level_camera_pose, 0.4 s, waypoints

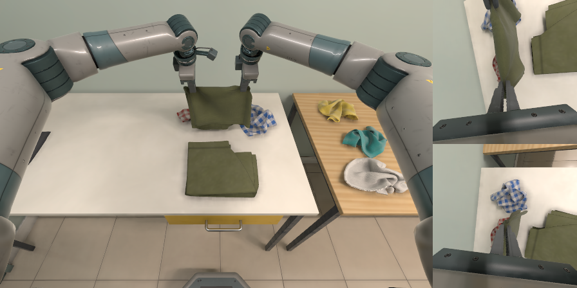R 108 452 671, 0 92 38, 2 38 -92, 7. L -94 451 666, 0 92 39, 2 39 -92, 7. Base. Head 0 50. Camera 1531, 0 77 64, 100 0 0
R527613418500592538502538408007 L476613416500592539502539408007 B500500500 E500500

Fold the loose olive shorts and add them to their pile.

R527623419501593538503538407004 L476623418500592538501538408005
